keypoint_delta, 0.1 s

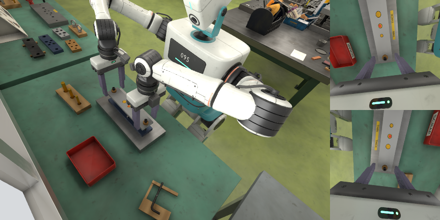R -158 540 553, 0 100 0, -72 0 -69, 72. L -9 540 396, 0 100 0, 72 0 69, 72. Base. Camera 647, 9 76 64, 99 -12 0

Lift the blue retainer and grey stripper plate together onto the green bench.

R500534500500500500500500500 L500534500500500500500500500 B500500500
